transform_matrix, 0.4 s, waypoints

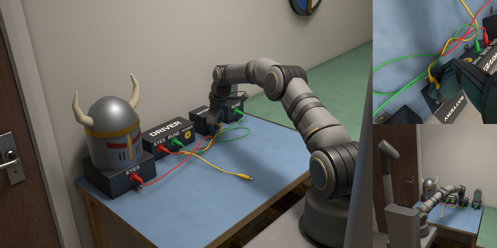R 621 -223 34, 34 -55 -76, 5 82 -57, 2, tips 13 28 90, 16 47 93, 6 38 52. Base. Camera -240 670 655, 68 -59 -44, -68 -73 -7
matrix: -0.938 0.051 0.343 0.621 -0.156 0.822 -0.548 -0.223 -0.310 -0.568 -0.763 0.034; gripper: 0.002; thumb: 0.013 0.028 0.090; index: 0.016 0.047 0.093; middle: 0.006 0.038 0.052
base: 0.000 0.000 0.000

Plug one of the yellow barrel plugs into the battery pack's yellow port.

matrix: -0.936 0.089 0.342 0.629 -0.127 0.818 -0.561 -0.222 -0.330 -0.568 -0.754 0.035; gripper: 0.000; thumb: 0.017 0.051 0.075; index: 0.022 0.024 0.072
